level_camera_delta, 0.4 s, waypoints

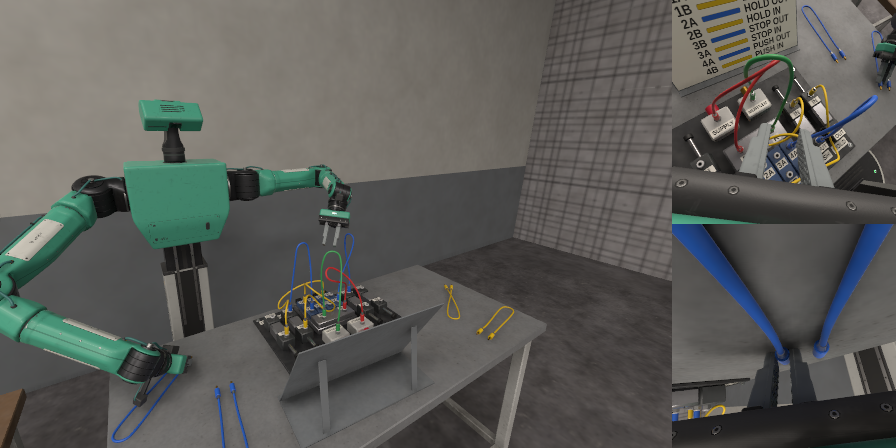R -458 690 807, 10 63 77, -99 -1 14, 12. L -18 388 1063, -17 76 -63, -98 -7 18, 28. Base. Camera 706, 0 29 96, 100 -1 0

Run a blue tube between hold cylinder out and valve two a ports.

R499474504500500500488 L500500500 B500500500
